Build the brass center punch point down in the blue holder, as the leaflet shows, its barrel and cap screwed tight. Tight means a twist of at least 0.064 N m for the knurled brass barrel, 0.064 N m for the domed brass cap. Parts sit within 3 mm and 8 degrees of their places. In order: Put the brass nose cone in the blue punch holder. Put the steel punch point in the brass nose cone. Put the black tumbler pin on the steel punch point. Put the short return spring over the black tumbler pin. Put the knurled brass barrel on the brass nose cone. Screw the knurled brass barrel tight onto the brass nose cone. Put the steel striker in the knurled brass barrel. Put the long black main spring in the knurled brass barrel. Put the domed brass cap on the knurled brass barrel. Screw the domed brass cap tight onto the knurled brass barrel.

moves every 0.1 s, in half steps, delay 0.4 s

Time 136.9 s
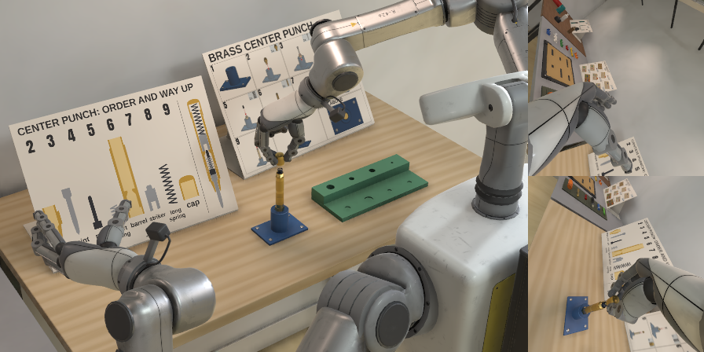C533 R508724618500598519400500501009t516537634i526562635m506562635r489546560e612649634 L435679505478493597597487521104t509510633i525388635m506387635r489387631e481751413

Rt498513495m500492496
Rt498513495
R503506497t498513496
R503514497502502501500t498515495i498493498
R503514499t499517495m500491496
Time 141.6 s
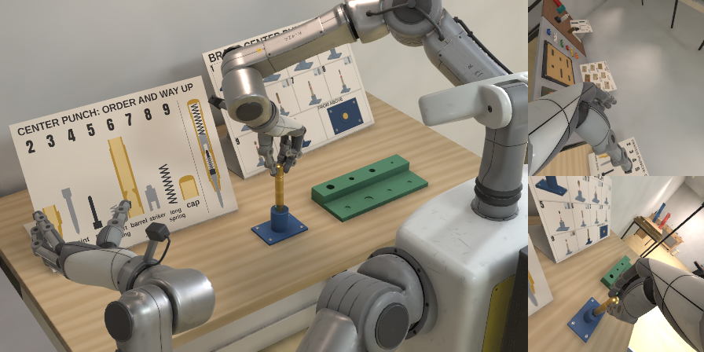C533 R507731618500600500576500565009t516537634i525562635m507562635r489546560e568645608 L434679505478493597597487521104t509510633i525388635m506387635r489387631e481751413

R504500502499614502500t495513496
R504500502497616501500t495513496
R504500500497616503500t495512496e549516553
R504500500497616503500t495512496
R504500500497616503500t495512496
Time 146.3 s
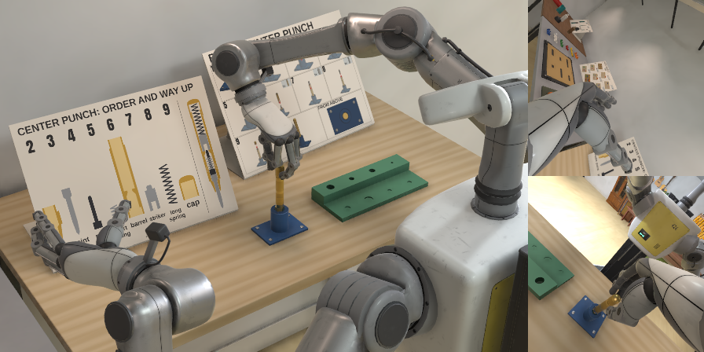C533 R507732619499600499578501437022t515531634i525570635m507570635r489543571e568663620 L434680505478493597597487521104t509510633i525388635m506387635r489387631e481751413

R504498500503386499500e514442471
R505496498502386501500
R503496497502384501500
R503496497502384501500
R504498500502384501500e562456517
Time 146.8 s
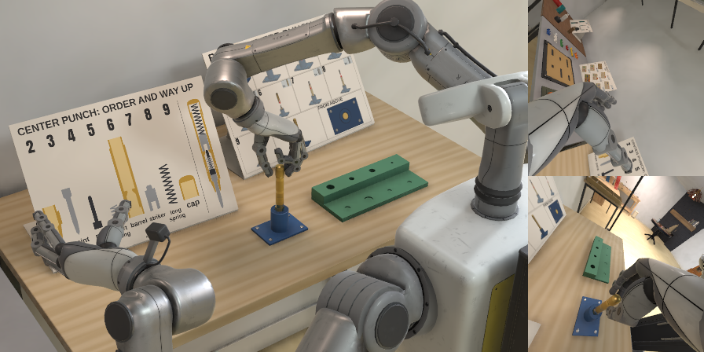C533 R507732618500600499594501535022t515531634i525570635m507570635r489543571e562653609 L434679505478492597597487521104t509510633i525388635m506387635r489387631e481751413

R505496498500384500500
R505496498500386500500
R505496498499386502500
R504498500499384502500e598510562
R506500500499384502500
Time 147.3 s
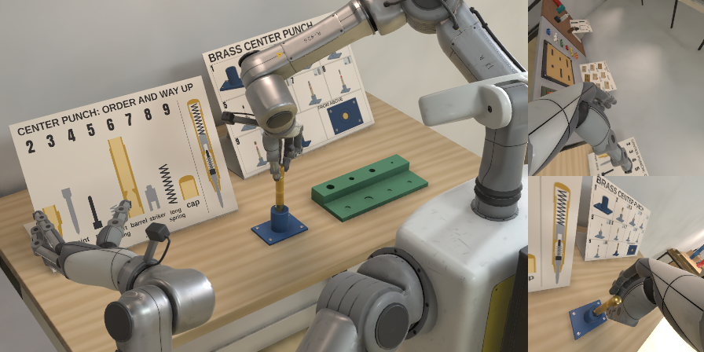C533 R507732618500600500517500599022t515531634i525570635m507570635r489543571e575639609 L434679505478492597597487521104t509510633i525388635m506387635r489387631e481751413

R504498500498390504500
R504500500497400503500
R504498502497408503500
R501498503498422504500
R501498503498440504500e531572541
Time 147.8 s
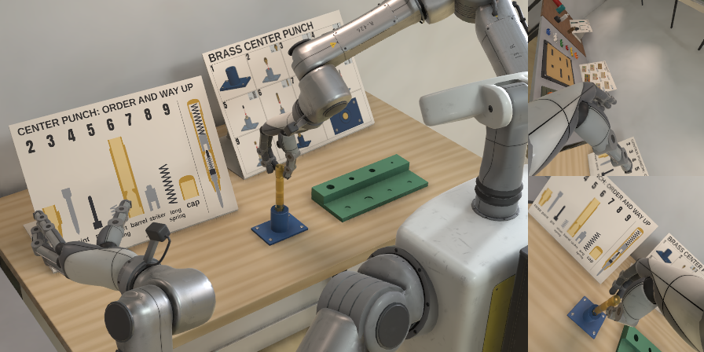C533 R508732618502600500424501565022t515531634i525570635m507570635r489543571e598639623 L435679505478492597597487521104t509510633i525388635m506387635r489387631e481751413

R502498501497466503500
hold
hold
Rt500499500i500501500
Rt500503500i500497500m499496500
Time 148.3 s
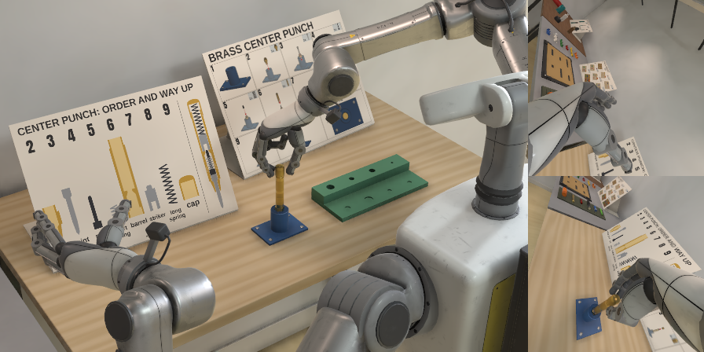C533 R508732619501600501400501503022t515531634i525570635m507570635r489543571e613657638 L434679505478493597597487521104t509510633i525388635m506387635r489387631e481751413

R504498500500502500500i500496500m499495500
Rt501504500m500495500
R503498499t500503500i500496500m500495500
R503498499500502500500t500503500i500496500
R503500499500504500500t500500501m500498500
R503500499502512501500t501510497i499496499m500496498r500500499
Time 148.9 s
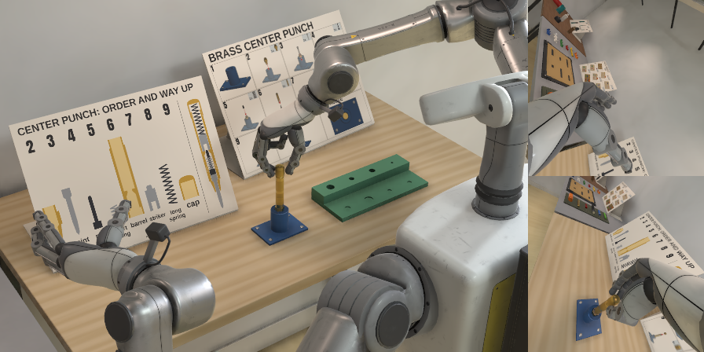C533 R508732618500600500400500501018t516533634i525568635m507567635r489543571e614659639 L434679505478493597597487521104t509510633i525388635m506387635r489387631e481751413

R503498499500526500500t502522492i498492496m499491495r500500497
R503498497500552500500t503527489i498490495m499489494
R503498497500574500500t502522491i498490496m499490495r500500497
R502496496503592499500t502524491i498487496m500488495r500500497e428412429
R501496498503606499500t502525490i498486495m500487494r500500497
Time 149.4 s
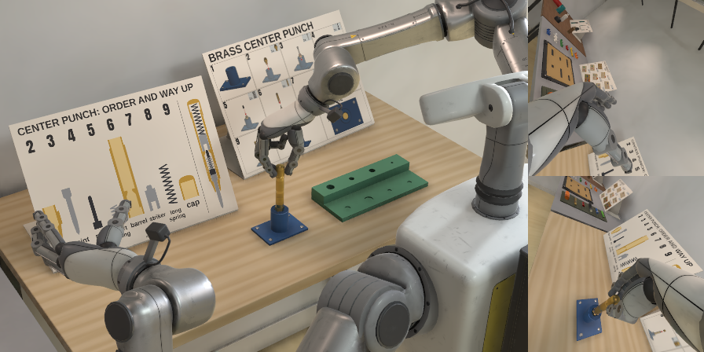C533 R508732618500600500400500506012t516535634i526564635m507562635r489543571e614657638 L435679505478493597597487521104t509510633i525388635m506387635r489387631e481751413

R500496500503612499500t502525490r500500497e397446420
R501498498503616499500t502523491i498488496m499489495r500501497
R501498498503616499500t501520492i497489496m499490495r500501497
R501498498503616499500t501518493i497490497m499491496r500501497
R501498498501616498500t501517494i498491497e405522447
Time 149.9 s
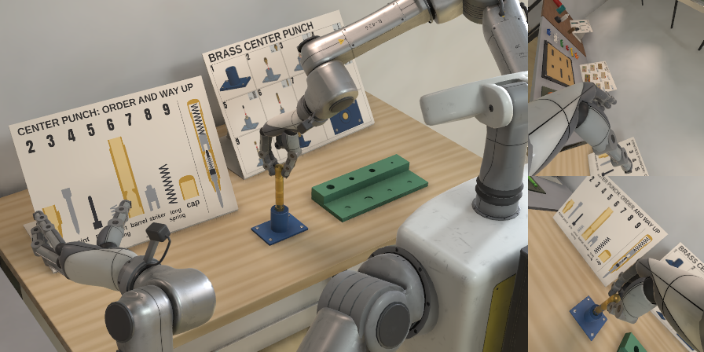C533 R508732618500600499426501567008t517538633i526564635m507562635r489543566e600639624 L434679504478492597597487521104t509510633i525388635m506387635r489387631e481751413

R501498498501616498500t500516495m500492497r500501498
R501498498501616498500t500515495
R501498498499616497500t500515495i498492497m500493497r500502499
R501498498498616499500t500514495i498493497m500494497
R503500499498616499500t500513495e458566508
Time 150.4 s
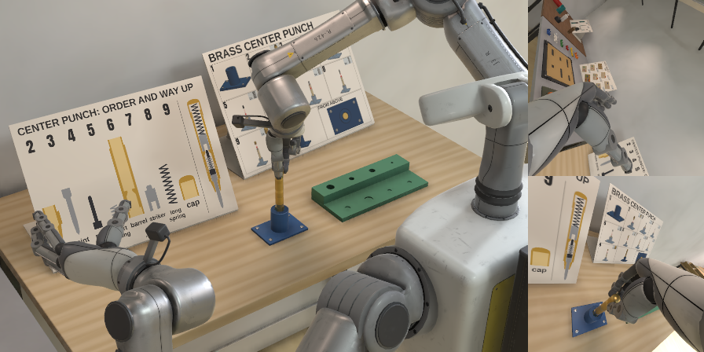C533 R507732618499600499520501598008t517538633i525564635m506562635r489544562e576637609 L434679505478493597597487521104t509510633i525388635m506387635r489387631e481751413

R503500499498616499500t500513496i499493498
R502500501497616501500t500515495
R504500502497616501500t500519493i498491497m500492496
R504498502497616501500t500517494i498492497m500493497e521542543
R504498502497616501500t500516494
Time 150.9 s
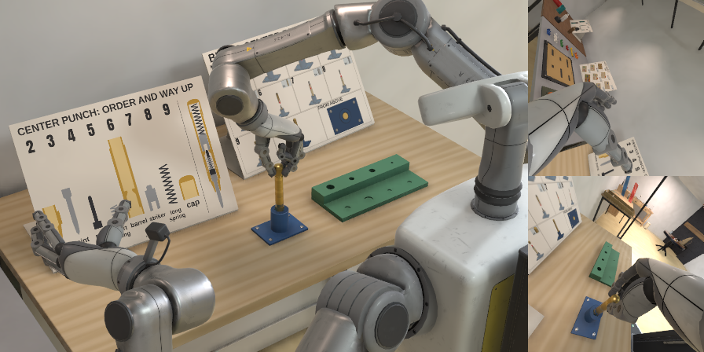C533 R507732618500600501595500531009t516537634i525563635m506561635r489547560e562651607 L434679505478493597597487521104t509510633i525388635m506387635r489387631e481751413

R504498502497616501500t500517494
R504498500498616504500t500517494e573488554
R506498500498616504500t500517494e592486560
R506498500498618504500t500517494
R504498502496618505500t500517494
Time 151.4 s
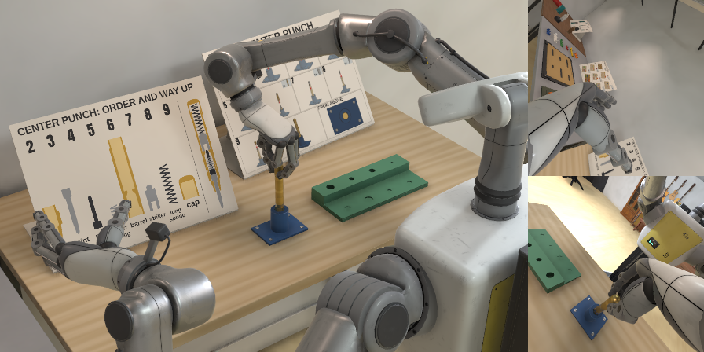C533 R507732619501600501575500434009t516537634i525563635m507561635r489547560e565662617 L434680505478493597597487521104t509510633i525388635m506387635r489387631e481751413

R504496500498616506500t500518494
R504496500498616504500t500518494
R504496500498616504500t500518494e579438492
R503498497500618504500t500517494
R503498497500618504500t499517494
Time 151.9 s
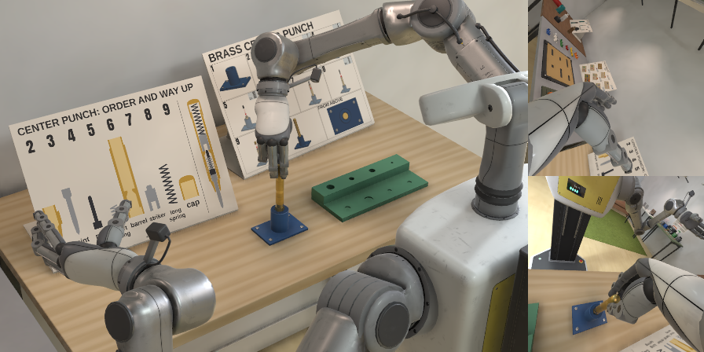C533 R507732619502600501481502402009t516537634i525563635m507561635r489547560e588656630 L435679505478492597597487521104t509510633i525388635m506387635r489387631e481751413

R503498497501616503500t499516494
R503498499501602503500t499516494
R501496498501576503500t499516494
R503496499504554502500t499516494e472458443
R506498502502532501500t499517494
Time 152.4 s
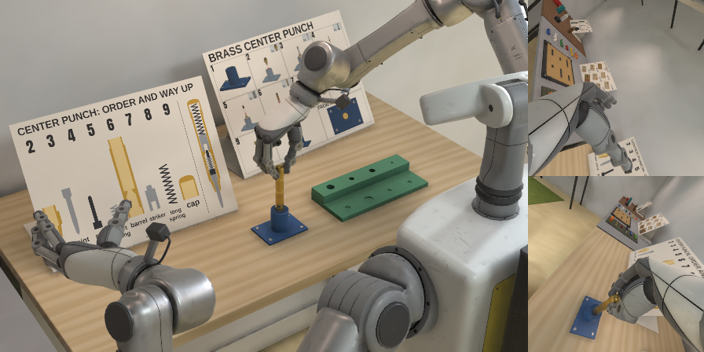C533 R508732618501600500405501468009t516537634i525563635m507562635r489547560e605638625 L435679505478492597597487521104t509510633i525388635m506387635r489387631e481751413

R512502503503514499500t499517494
Rt499517494i499491497
Rt499517494
Rt499514495i499493497m500494497
Rt500505498i499497499m500498499
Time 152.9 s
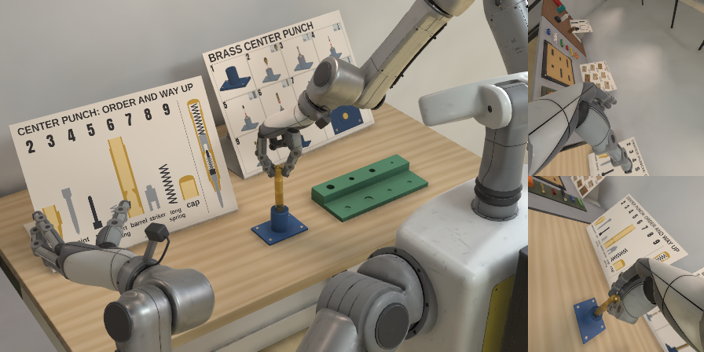C533 R508732618500600499405501530009t516537633i525563635m507562635r489547560e599624609 L434680505478492597597487521104t509510633i525388635m506387635r489387631e481751413

Rt500499500i499500500m500501500
R504496502500498500500i499501500
R504498502500494500500i500501500m500501500
R502498501500482500500t500500499i500501500m500501500
R503498499500464500500t500498500i500503500m500503500
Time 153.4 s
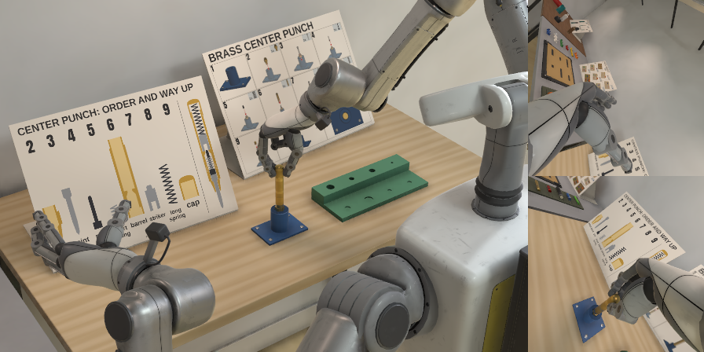C533 R508732618500600500405500531009t516537633i526563635m507562635r489547560e599624609 L434679505478492597597487521104t509510633i525388635m506387635r489387631e481751413

R503498499500432500500t499497500i500504500m500504500
R504498502500404500500
R503500503498390499500i500501500m500501500
R501500503497386501500m500502500r500499503e485588567
R500500500497384501500i500501500m500502500r500497507e473610571
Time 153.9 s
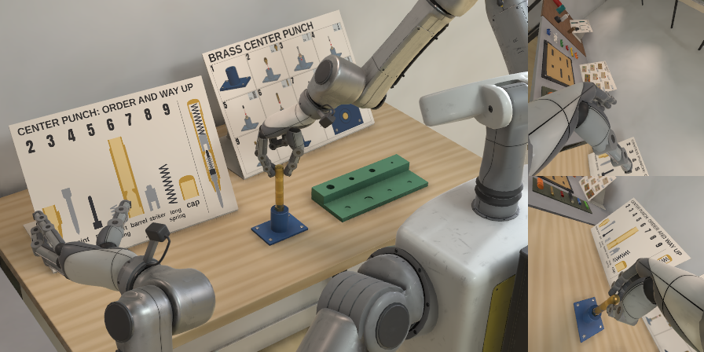C533 R508732618500600500402500518014t516535633i526566635m507564635r489547560e601626612 L434679504478492597597487521104t509510633i525388635m506387635r489387631e481751413

R504502506498386499500i500501500r500497507
R505500504499386497500m500501500r500499505
R501498498499384497500t500500501r500500504
R500498496499384497500
R501500498499384497500
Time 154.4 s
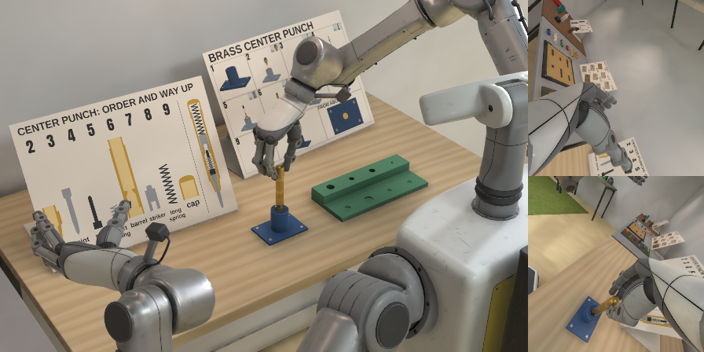C533 R507732618499600501428500430020t516532634i526569635m507568635r489545563e600644628 L434679505478493597597487521104t509510633i525388635m506387635r489387631e481751413

R501500498501384498500r500500501
R502500496501386498500r500500501
R502500494502386496500t500499500e419510438
R502498494503386497500
R502496494503384499500
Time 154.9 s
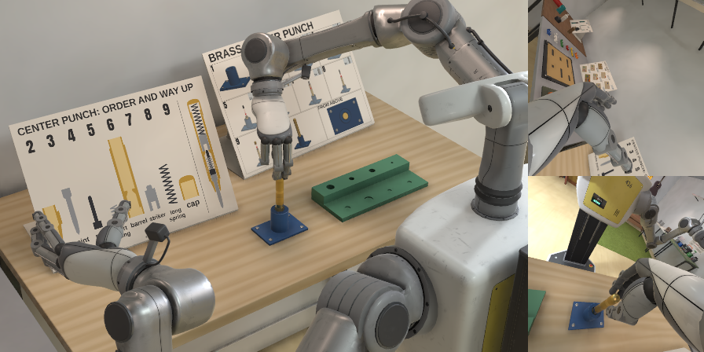C533 R507732619499600500524500403021t515532634i526570635m507569635r489544570e578660626 L434680505478493597597487521104t509510633i525388635m506387635r489387631e481751413

R502498496503384499500
R503498497503384499500e488452456
R503498497503384499500
R505496498503384499500
R505496498503384499500
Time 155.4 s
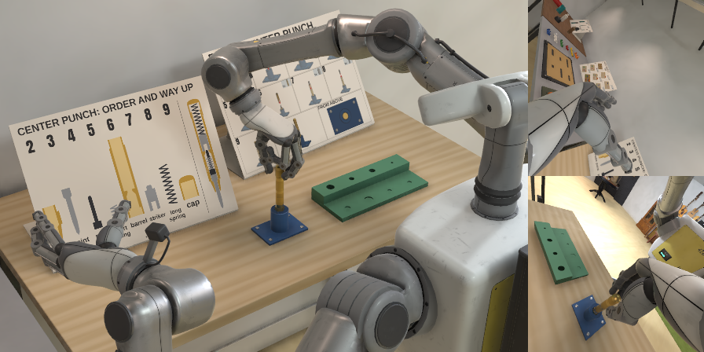C533 R507732618499600499595501470022t515531635i526570635m507569635r489544571e563660614 L434680504478492597597487521104t509510633i525388635m506387635r489387631e481751413

R505496498502384501500e542444498
R503498497502386501500
R503498497500384500500
R505498498500384500500
R505496498499384502500e586482544
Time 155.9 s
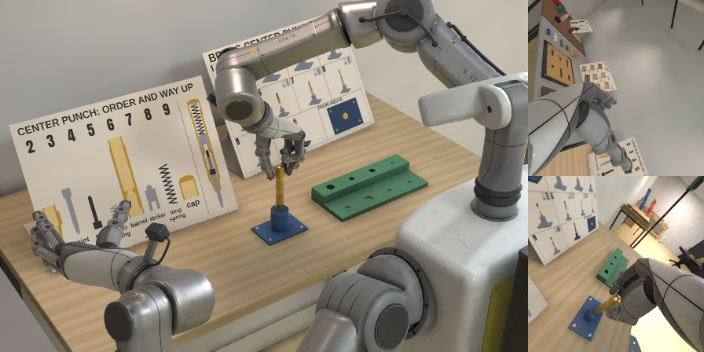C533 R507732618500600499574500567022t515531635i526570635m507569635r489544571e566647608 L434679504478492597597487521104t509510633i525388635m506387635r489387631e481751413

R505498498499384502500
R505498498499384502500
R506498500499386502500e599534569
R506498500499394502500
R504498500497402503500
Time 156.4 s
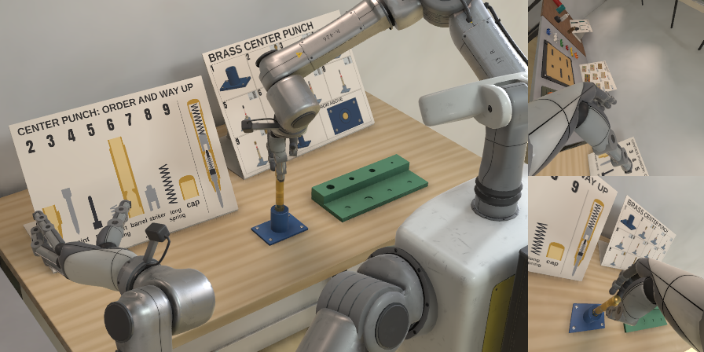C533 R507732618501600500480500598022t515531635i526570635m507569635r489544571e584637615 L434679505478492597597487521104t509510633i525388635m506387635r489387631e481751413

R502498501497412503500
R501498503498426504500
R501498503498446504500
hold
R503498497497492501500
